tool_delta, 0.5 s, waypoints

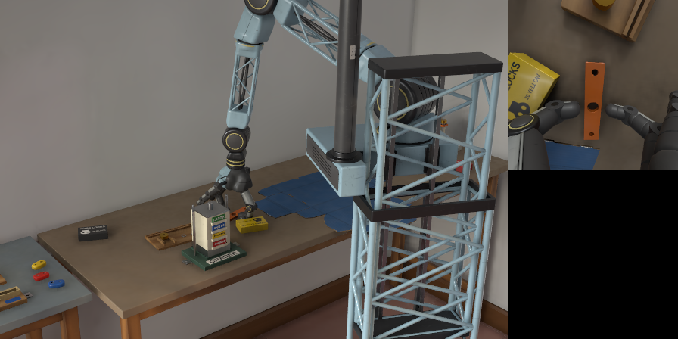R -69 1072 2232, -4 100 4, -77 -6 63, 40, tips 0 -33 157, 30 125 157, 0 30 160, -30 125 157. Base. Camera 1078, 0 38 93, 100 0 0

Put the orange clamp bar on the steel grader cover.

R500500500500500500487t500506500i500500500m500492500r500500500 B500500500
